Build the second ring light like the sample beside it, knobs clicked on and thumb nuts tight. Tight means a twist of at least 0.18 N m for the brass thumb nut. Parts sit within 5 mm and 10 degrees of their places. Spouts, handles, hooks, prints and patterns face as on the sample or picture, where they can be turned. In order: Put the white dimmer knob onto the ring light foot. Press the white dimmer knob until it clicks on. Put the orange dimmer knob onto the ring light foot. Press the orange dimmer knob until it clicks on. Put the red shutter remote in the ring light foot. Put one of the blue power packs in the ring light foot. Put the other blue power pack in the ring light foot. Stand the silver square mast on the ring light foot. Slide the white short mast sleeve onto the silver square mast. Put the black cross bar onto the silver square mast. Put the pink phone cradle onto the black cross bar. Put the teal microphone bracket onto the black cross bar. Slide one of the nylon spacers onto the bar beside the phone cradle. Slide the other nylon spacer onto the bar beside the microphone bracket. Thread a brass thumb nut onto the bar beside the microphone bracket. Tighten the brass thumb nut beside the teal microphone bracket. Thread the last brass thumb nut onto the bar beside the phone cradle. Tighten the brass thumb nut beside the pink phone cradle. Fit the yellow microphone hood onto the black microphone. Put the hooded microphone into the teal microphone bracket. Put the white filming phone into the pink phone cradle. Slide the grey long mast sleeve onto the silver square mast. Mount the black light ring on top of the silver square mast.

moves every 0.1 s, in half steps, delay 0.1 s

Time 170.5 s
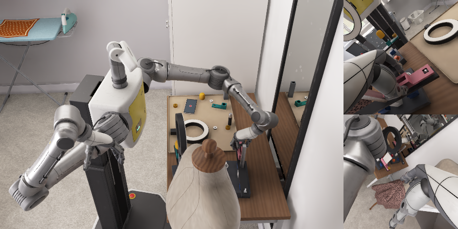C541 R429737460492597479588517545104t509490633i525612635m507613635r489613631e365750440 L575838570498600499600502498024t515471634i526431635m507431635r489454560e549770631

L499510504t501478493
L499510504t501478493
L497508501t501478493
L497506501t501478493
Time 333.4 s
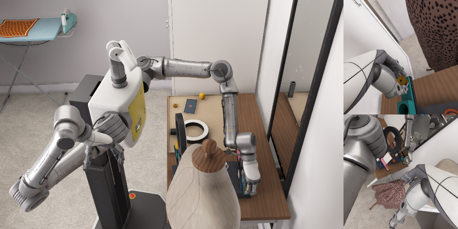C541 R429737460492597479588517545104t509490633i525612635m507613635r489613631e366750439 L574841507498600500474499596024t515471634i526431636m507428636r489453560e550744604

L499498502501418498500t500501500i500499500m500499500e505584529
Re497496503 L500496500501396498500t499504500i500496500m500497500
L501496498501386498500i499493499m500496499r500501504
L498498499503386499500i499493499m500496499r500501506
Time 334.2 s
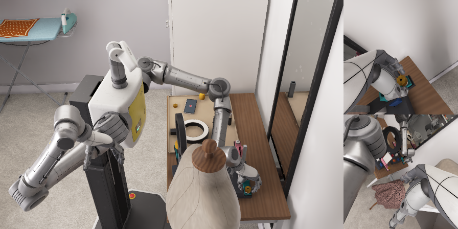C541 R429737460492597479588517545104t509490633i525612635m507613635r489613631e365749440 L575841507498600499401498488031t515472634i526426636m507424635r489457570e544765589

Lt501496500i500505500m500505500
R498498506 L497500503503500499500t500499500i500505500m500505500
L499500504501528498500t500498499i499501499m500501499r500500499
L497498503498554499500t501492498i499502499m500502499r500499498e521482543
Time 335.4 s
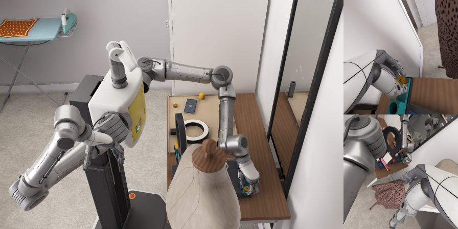C541 R429737460492597479588517545104t509490633i525612635m507613635r489613631e365750440 L574842507498600501458498591020t516466634i525432635m506428635r489456564e550748606

L501494503498538499500t500491497e487438453
L501492503498518499500t500491497m501507498r500499498
L499496504t499491498m501506498
Lt499491498r500499499
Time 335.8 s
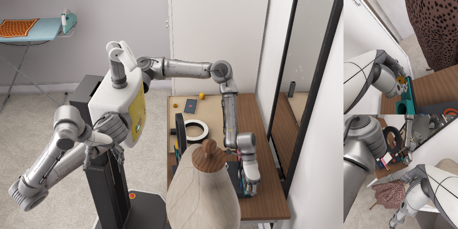C541 R428737460492597479588517545104t509490633i525612635m507613635r489613631e365749440 L574841507498600500479499598020t516466633i526433635m506427635r489455561e549740601

Lt499491498i500501500m500508498r500499499
Lt499493498m500507498
L497498503498500499500t500497499m500503499
L499498504497496501500t500501500i500500499m501500500r500501501
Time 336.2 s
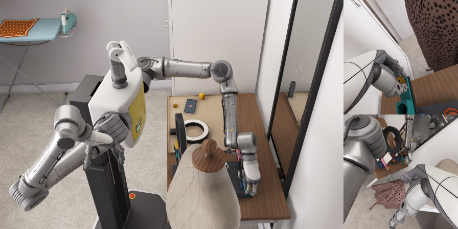C541 R429737460492597479588517545104t509490633i525612635m507613635r489613631e365749440 L575841507498600500479499598019t516466634i526434635m506427635r489454560e549740601

L499498504499478502500i500499500m500499500
L497500503501456503500t500501500i500498500m500499500
L499500504502428501500m500499500
L501498503503402499500t500502500i500497500m500498500e499582510
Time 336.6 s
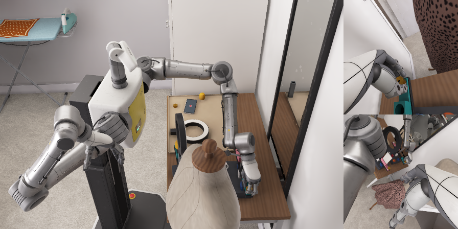C541 R429737460492597479588517545104t509490633i525612635m507613635r489613631e365749440 L575841507497600500458498591023t516468634i526433634m506424636r489455561e550752609

L502498501501388498500t499504500i500496500m499498499
L500498500501386498500i500496500e485540442
L499498502503384499500
L499498502504386499500t500500501i500497501m501500500r500502507e469524402
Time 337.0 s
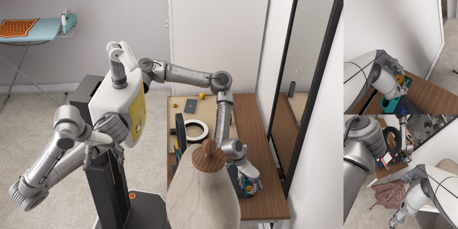C541 R429737460492597479588517545104t509490633i525612635m507613635r489613631e365749440 L575841507497600498406498534031t515471634i526428635m506420635r489455561e548762600

L499500504506402500500t501496501r500502510
L497498503504424499500
L495498502503456499500t501495500
L495498502502488501500t501495500
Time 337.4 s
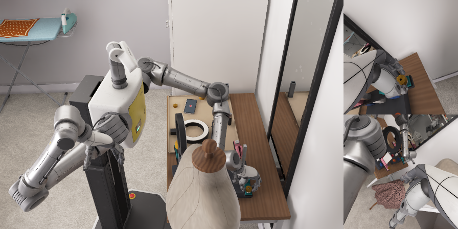C541 R429737460492597479588517545104t509490633i525612635m507613635r489613631e365749440 L576841507498600498405497470029t515468635i526426635m507420635r489457571e542766586

L497500503502520501500t501495500
L499500504500544500500t500500499i500501500e515486529
L499498504498572499500t500496498i499504499m500503499
L499498504496598499500t500492498i499506499m500505499r500500497e530476576
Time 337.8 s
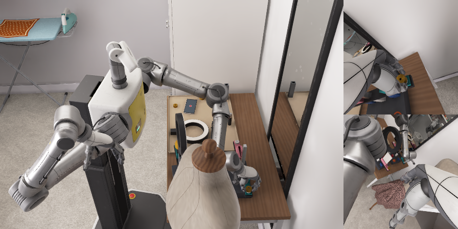C541 R429737460492597479588517545104t509490633i525612635m507613635r489613631e365749440 L575841507497600500401497489026t516465634i526426636m507420635r489457571e545764593

L496498505496612499500t501489497i499506499m500506499
L495498507496616501500t500491497r500500497e523472580
L497498508496614501500t500492497i500504499m500506498r500500497e516460557
L498498506496614501500t500494498i500502499m500508498r500500497e509438522
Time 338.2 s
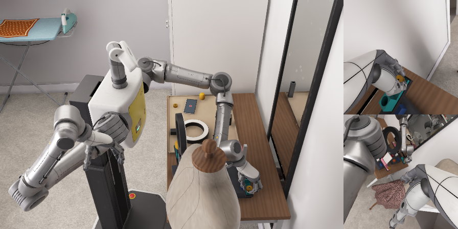C541 R429737460492597479588517545104t509490633i525612635m507613635r489613631e365749440 L575841507498600500422498563016t517459632i525432635m507421635r489457567e550757608

L501496504496594501500t499496499i500501500m500507498r500500497
L502494505496566501500t498498500r500499497
L501494504496546501500t498497500i500501500r500499497e489434452
L503494503497526501500t498497499
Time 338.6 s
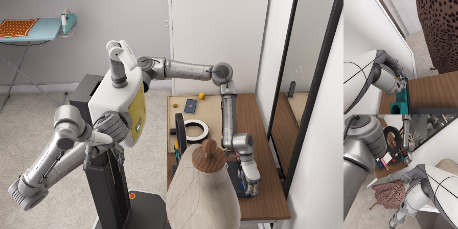C541 R429737460492597479588517545104t509490633i525612635m507613635r489613631e365749440 L574841507498600500472499596010t518456632i525433634m507426634r489456563e549743603

L501494503498510499500t500495498i500502499m500502500r500499498
Lt500495498i500502500
L499496504500500500500t500495498r500499499
Lt500495499r500498499
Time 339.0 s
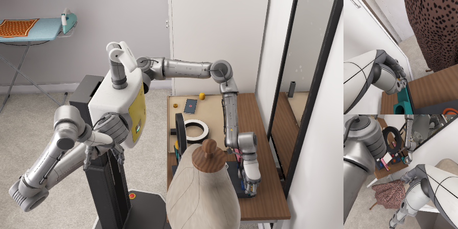C541 R429737460492597479588517545104t509490633i525612635m507613635r489613631e365749440 L575841507498600499480500598007t518455632i525435634m507428634r489455561e549740601

Lt500495499m500502500
Lt500495499
L497498501500498500500t499500499i500498500m500501500r500501502
L497498501500494500500t498511501i500493501m500498501r500501505
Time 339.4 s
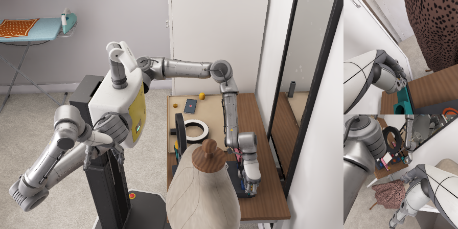C541 R429737460492597479588517545104t509490633i525612635m507613635r489613631e365750440 L575841507497600499480500598007t518455633i525436634m507428634r489453560e549740601

L497498501500492500500t497518502i501489501m500496501r500503509
L499498504500492500500t497518502m500496501r500501506
L501498504t498513501r500501505
L506498506500502500500t499504500r500501503
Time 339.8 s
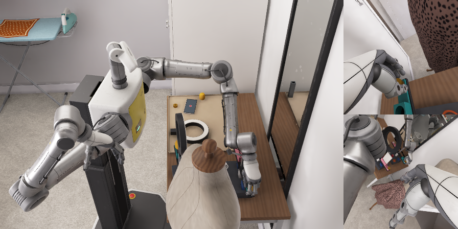C541 R429737460492597479588517545104t509490633i525612635m507613635r489613631e365750440 L575841507497600500475500597032t515473634i526425635m507424635r489456569e549742603

L511498504499506497500
L516498503499506497500t500499500e495492483
L514498503501506498500t500499500e497502490
L509496503e500510500
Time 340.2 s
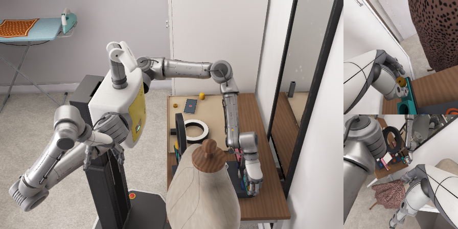C541 R429737460492597479588517545104t509490633i525612635m507613635r489613631e365749440 L578841508498600499478500598035t514475634i526424635m507424635r489457571e548741600

L505498504500502500500e501512504
L501498504
hold
hold
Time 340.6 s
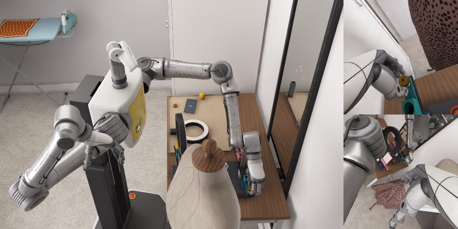C541 R429737460492597479588517545104t509490633i525612635m507613635r489613631e365749440 L580841508498600499480500598034t514475634i526424635m507424635r489457571e549742601

L493498502
L490500503501500498500t500498500i500501500m500502500
L490500503t501495500i500504500m500505500
Lt501495500m500505500
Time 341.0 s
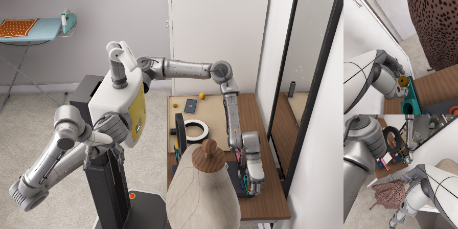C541 R429737460492597479588517545104t509490633i525612635m507613635r489613631e365749440 L579841508499600500480500598032t515474634i526425635m507425635r489457571e548741600

Lt501495500i500504500m500505500
Lt500500499i500504500m500505500
Lt500501500i500504501m500501500
Li500504500m500500499
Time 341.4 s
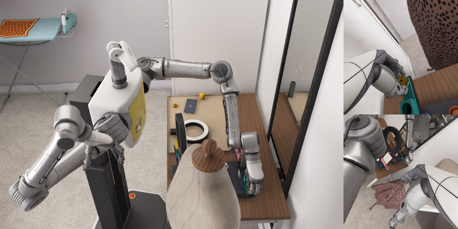C541 R429737460492597479588517545104t509490633i525612635m507613635r489613631e365749440 L579841508499600500480500598025t515471634i526430635m507430636r489457571e548741600

Li500506500
Lt501494499i499504499m500504499
Lt502482495i498508497m500509497r500499498
Lt503473491i497513495m499513495r500500497
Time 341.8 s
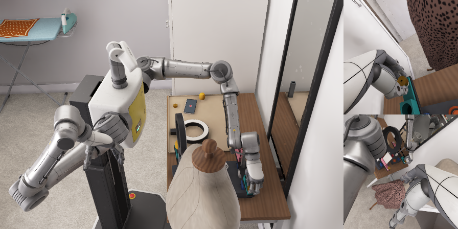C541 R429737460492597479588517545104t509490633i525612635m507613635r489613631e365749440 L579841508499600500480500598022t515471634i526433636m507431635r489456571e548741600

Lt502478493i498511496m499510496r500500497
L499498504500502500500t502479493r500500497
L499498504500512500500t501479494m500510496r500500497
L497498501500524500500t501479494i498512496r500500497
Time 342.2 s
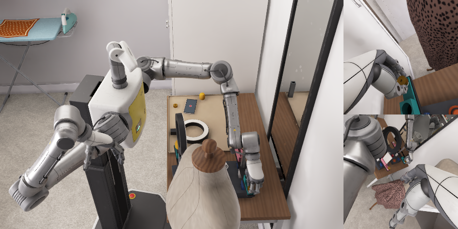C541 R429737460492597479588517545104t509490633i525612635m507613635r489613631e365749440 L579841508499600500483500599021t515469634i526433635m506432635r489456566e549742601

L497498503500540500500t501479494r500499497
L499496504500552500500t502476492i498513496m500511496r500499497
L500496506500556500500t502473491i498515495m500512495r500499497
L501498504498556499500t502470489i498517494m500514494
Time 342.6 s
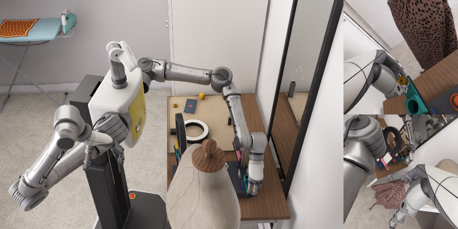C541 R429737460492597479588517545104t509490633i525612635m507613635r489613631e365749440 L579841508499600500515500599021t515469634i526433636m506432635r489455562e549758605

L499498504498548499500t502471489r500499498e488542462
L499498504500536500500t502471489
L499498504500526500500t502472489i496518493r499498499
L499498504500516500500t501472489
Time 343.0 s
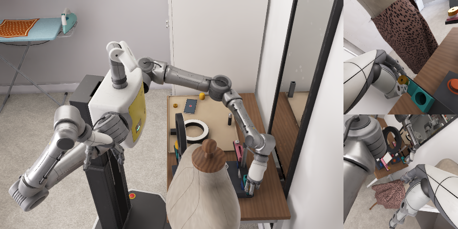C541 R429737460492597479588517545104t509490633i525612635m507613635r489613631e365749440 L578841508499600499541501591019t516468634i526432636m506433635r489454560e547764600

Lt501472490
Lt501473490
Lt501473490
Lt501473490
Lt500479493i498515495m501509496
Lt500493498i499505499m500503499
Lt500501500i500499500m500499500
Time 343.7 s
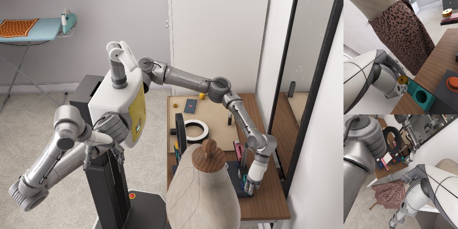C541 R429737460492597479588517545104t509490633i525612635m507613635r489613631e365749440 L578841508498600499543501590020t516468634i526431636m506433635r488453560e547765599

hold
Lt500501500m500499500
Li500500499
L499498504500502500500t500503500i500498500m500497500
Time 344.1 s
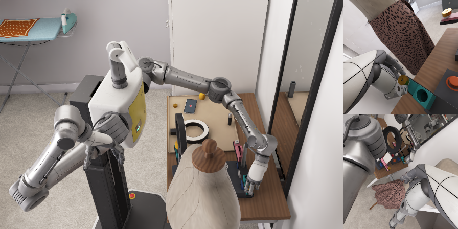C541 R429737460492597479588517545104t509490633i525612635m507613635r489613631e365749440 L579841508499600500544501590024t515470634i526428636m505431635r488453560e547765599

Lt499506500i499494500m500493500r500502503
Lt499505500i499494499m501492500r500501505
Lt500502500i500497499m501496500r501501506
Li501501500r501501506
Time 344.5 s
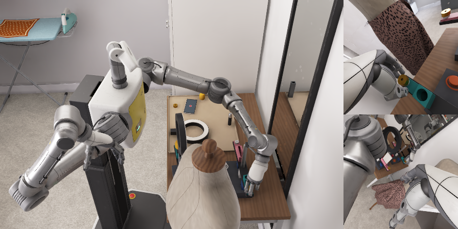C541 R429737460492597479588517545104t509490633i525612635m507613635r489613631e365749440 L579841508499600500544501590036t514475634i525422635m506423635r489454565e547765598

Lr500501505
Lr500502504
hold
hold
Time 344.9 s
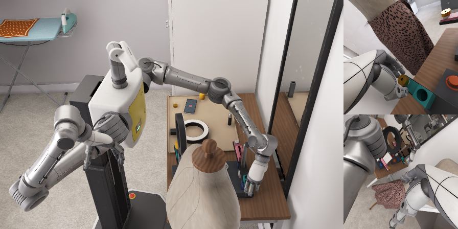C541 R429737460492597479588517545104t509490633i525612635m507613635r489613631e365749440 L579841508499600500544501590035t514475634i526424636m506424635r489457571e547765598

hold
hold
L499496502
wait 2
L499498504
hold
L499496504
L498486506
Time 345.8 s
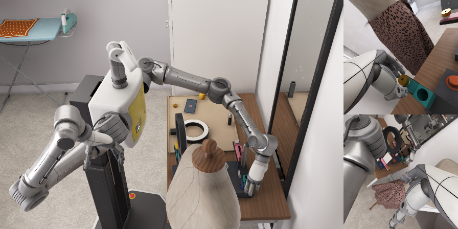C541 R429737460492597479588517545104t509490633i525612635m507613635r489613631e365749440 L579841508499600500544501590035t514475634i526424636m506424635r489457571e547765598

L495472507
L493450514
L489430526e515454541
L483414541e517438559
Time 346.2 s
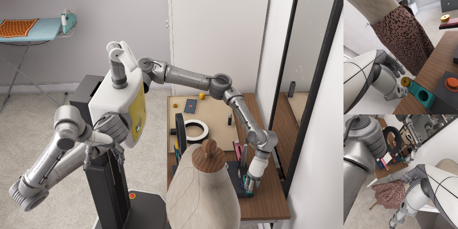C541 R429737460492597479588517545104t509490633i525612635m507613635r489613631e365750440 L578832511499600500544501590035t514475634i526424636m506424635r489457571e549759604

L478408551t500502500i500497499m501498500e516430569
L474406561t499504500i500495499m501496500
L472408567502502501500i500496500m500496500
L471412570
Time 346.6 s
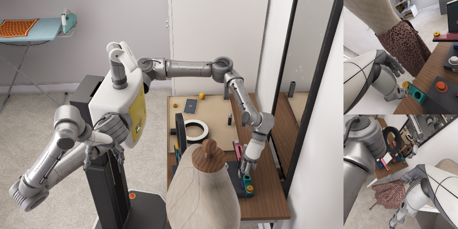C541 R429737460492597479588517545104t509490633i525612635m507613635r489613631e365750440 L573813522500600500545500590042t514478634i526420635m507420635r489457571e551744621

L469420576501504503500e494446578
L464428583499504502500e490452583
L462438590499504502500e484458588
L459454598501504503500e478468592
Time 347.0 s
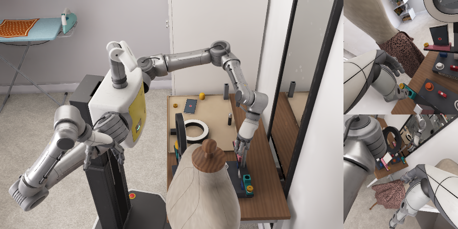C541 R429737460492597479588517545104t509490633i525612635m507613635r489613631e365750440 L566798539500600499547501589043t514479634i526419635m507419635r489457571e549733640

L458462602501506503500e474474593
L455476603e470484591
L455484603502504501500e463486593
L454492605502506501500e457490591
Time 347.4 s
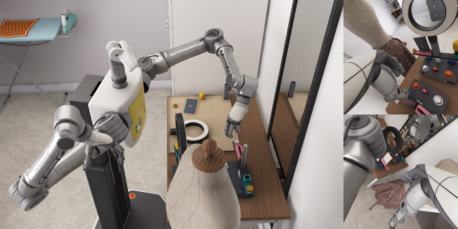C541 R429737460492597479588517545104t509490633i525612635m507613635r489613631e365750440 L557792560500600500549500587043t514479634i526419635m507419635r489457571e542728660

L454498607499506502500e451492591
L454504607501506503500
L454508607501506503500
L454514605
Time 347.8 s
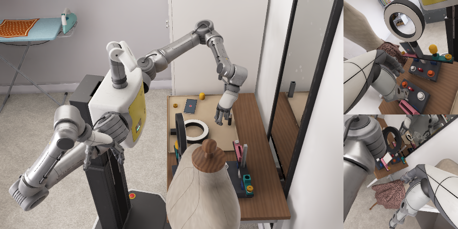C541 R429737460492597479588517545104t509490633i525612635m507613635r489613631e365750440 L548793581500600500553500585043t514479634i526419635m507419635r489457571e531727679

L454518605502504501500
L455518603502506501500e430494571
L455520603502506501500e426492565
L455524603501506503500e423494562
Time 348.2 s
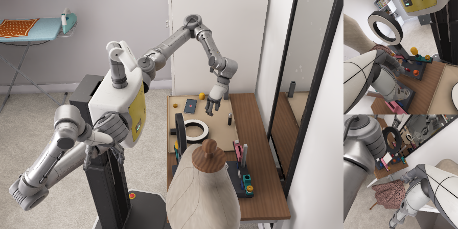C541 R429737461492597479588517545104t509490633i525612635m507613635r489613631e365750440 L539797602500600500555500583043t514479634i526419635m507419635r489457571e515726695

L455526603499506502500
L455528603500506500500
L455530603502506501500
L455530603502506501500
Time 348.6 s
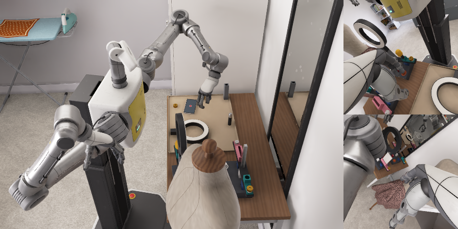C541 R429737461492597479588517545104t509490633i525612635m507613635r489613631e365750440 L529802624500600499559500581043t514479634i526419635m507419635r489457571e497725707

L454532600502506501500
L455534598502506501500
L456536599502506501500
L456538599
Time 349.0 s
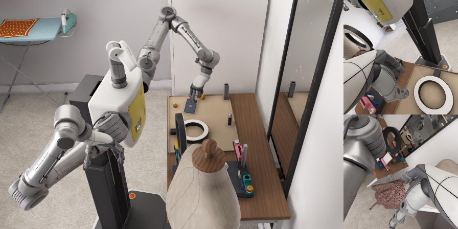C541 R429737461492597479588517545104t509490633i525612635m507613635r489613631e365749440 L520810644500600499562500579043t514479634i526419635m507419635r489457571e480722712

L457542597502504501500
L457546597502506501500
L458548595502506501500
L458552593502506501500
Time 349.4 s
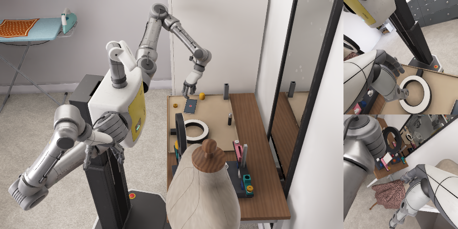C541 R429737461492597479588517545104t509490633i525612635m507613635r489613631e365749440 L511819664500600499564501577043t514479634i526419635m507419635r489457571e469719714

L457556591
L460564588502504501500
L462568582503504499500
L464574578503506499500
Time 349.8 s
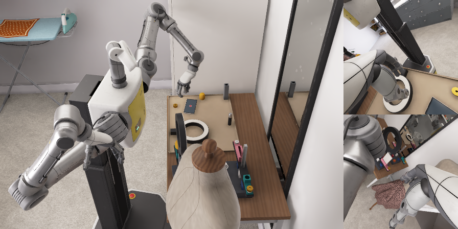C541 R429737461492597479588517545104t509490633i525612635m507613635r489613631e365749440 L503832682500600499566501575043t514479634i526419635m507419635r489457571e467719714

L465578575
L466582571502504501500
L468582565502504501500
L474576555
